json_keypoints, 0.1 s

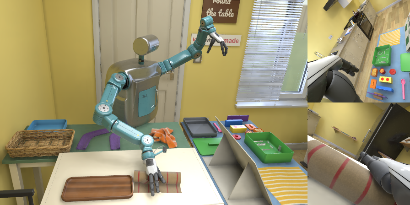R 606 -546 -15, 40 -13 -91, 51 -79 34, 29, tips 56 104 74, 27 143 97, 4 153 102. L 466 323 476, 0 0 -100, -100 0 0, 96, tips 15 12 123, 21 -106 124, 4 -106 125. Base. Camera 1085 -1303 780, -52 76 -38, 81 58 5
{"right": {"points": [557.7, -530.2, 94.2, 593.6, -526.5, -22.9, 618.5, -565.5, -6.1], "thumb": [56.3, 103.8, 74.3], "index": [27.1, 143.1, 96.7], "middle": [3.9, 152.8, 102.0]}, "left": {"points": [465.9, 323.0, 595.9, 407.8, 322.7, 475.9, 523.8, 322.8, 475.8], "thumb": [15.1, 12.0, 123.1], "index": [21.2, -105.7, 124.2], "middle": [4.1, -106.2, 125.3]}, "base": [0.0, 0.0, 0.000]}

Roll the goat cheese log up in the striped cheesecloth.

{"right": {"points": [572.5, -545.9, 89.6, 608.3, -543.0, -27.5, 633.2, -581.8, -10.6], "thumb": [56.1, 104.0, 74.5], "index": [27.0, 142.7, 97.4], "middle": [3.9, 153.0, 101.9]}, "left": {"points": [466.9, 322.5, 595.8, 408.7, 322.3, 475.9, 524.7, 322.4, 475.7]}, "base": [-0.1, 0.0, 0.000]}
